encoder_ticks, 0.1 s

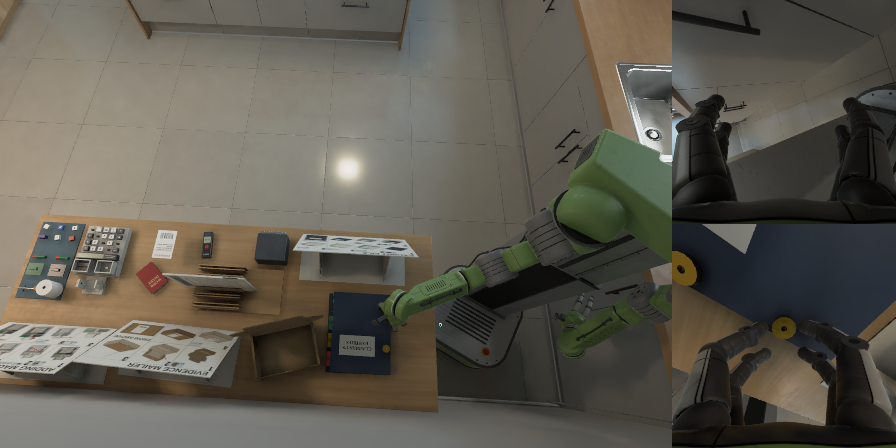R joints 39 -27 56 58 33 -104 112, 344 -408 824, 1 0 -100, -47 -88 0, 33, tips 18 -25 147, 18 25 147, -18 24 147, -18 -24 147. L joints -13 -37 14 60 40 -112 -137, -102 225 698, -81 13 -57, 58 -2 -82, 126, tips 19 74 147, 18 -74 146, -18 -74 147, -18 74 147. Torso joints 824. Base. Camera 596 -492 2199, -31 -19 -93, -52 85 0
2490,1737,2681,2711,2425,860,3323,33,18,-25,147,18,25,147,-18,24,147,-18,-24,147,1899,1624,2213,2729,2505,769,490,126,19,74,147,18,-74,146,-18,-74,147,-18,74,147,824,0,0,2048

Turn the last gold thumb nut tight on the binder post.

2504,1757,2650,2731,2426,850,2962,34,18,-25,147,18,24,147,-18,25,147,-18,-24,146,1899,1624,2212,2729,2505,769,490,126,19,74,147,18,-74,146,-18,-74,147,-18,74,147,824,0,0,2048
